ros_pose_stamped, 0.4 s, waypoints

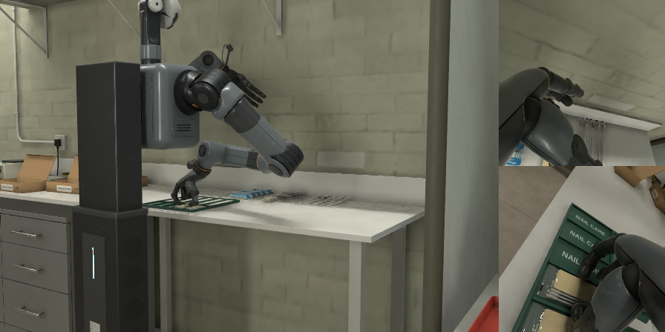R 274 84 11, -3 -1 -100, 5 100 -1, 18, tips 17 23 108, 26 69 109, 6 45 63, -13 42 57. L 591 22 418, 7 -86 -51, -90 -28 35, 96, tips 17 13 122, 29 -106 123, 6 -107 125, -18 -107 121. Base. Camera -1078 -1301 308, 77 63 -8, 63 -78 0
right_pose: {position: {x: 0.2739, y: 0.0837, z: 0.0109}, orientation: {x: -0.027, y: -0.999, z: 0.004, w: 0.016}}
right_gripper: {position: 0.0177}
right_thumb: {thumb_x: 0.0172, thumb_y: 0.0227, thumb_z: 0.1079}
right_index: {index_x: 0.0260, index_y: 0.0689, index_z: 0.1088}
right_middle: {middle_x: 0.0056, middle_y: 0.0449, middle_z: 0.0631}
right_ring: {ring_x: -0.0135, ring_y: 0.0418, ring_z: 0.0568}
left_pose: {position: {x: 0.5913, y: 0.0216, z: 0.4182}, orientation: {x: 0.746, y: -0.443, z: 0.290, w: 0.404}}
left_gripper: {position: 0.0960}
left_thumb: {thumb_x: 0.0169, thumb_y: 0.0126, thumb_z: 0.1220}
left_index: {index_x: 0.0291, index_y: -0.1060, index_z: 0.1235}
left_middle: {middle_x: 0.0056, middle_y: -0.1069, middle_z: 0.1246}
left_ring: {ring_x: -0.0180, ring_y: -0.1070, ring_z: 0.1210}
base: {forward: 0.0000, left: 0.0000, turn_left: 0.000}

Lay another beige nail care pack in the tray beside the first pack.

right_pose: {position: {x: 0.2743, y: 0.0834, z: 0.0099}, orientation: {x: -0.028, y: -0.999, z: 0.004, w: 0.015}}
right_gripper: {position: 0.0189}
right_thumb: {thumb_x: 0.0172, thumb_y: 0.0212, thumb_z: 0.1079}
right_index: {index_x: 0.0260, index_y: 0.0699, index_z: 0.1089}
right_middle: {middle_x: 0.0056, middle_y: 0.0444, middle_z: 0.0637}
right_ring: {ring_x: -0.0135, ring_y: 0.0413, ring_z: 0.0567}
left_pose: {position: {x: 0.5915, y: 0.0219, z: 0.4179}, orientation: {x: 0.746, y: -0.443, z: 0.290, w: 0.404}}
base: {forward: 0.0000, left: -0.0001, turn_left: 0.000}
